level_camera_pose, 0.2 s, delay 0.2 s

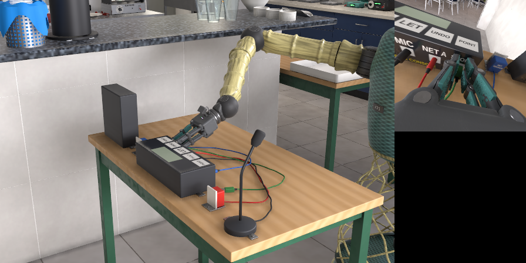R -68 668 1729, -76 43 -48, -54 0 84, 15. Base. Camera 731, 0 34 94, 100 1 0
R483667682424543452446500584015 B500500500

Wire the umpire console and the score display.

R482667681423541451446500584000
